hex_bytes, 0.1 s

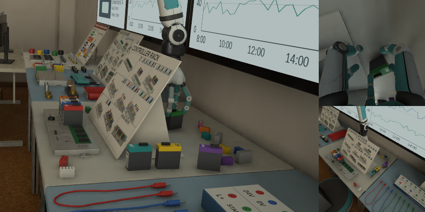R 56 317 1270, 0 100 0, 68 0 -74, 88, tips 0 -48 146, 42 -14 145, 35 42 146, -35 40 146, -42 -14 145. Base. Camera 1160, 2 24 97, 100 -9 0

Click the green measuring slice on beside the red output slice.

7FF7FF7A88008008006EC800800800800800800800800800800800800800800800800800800
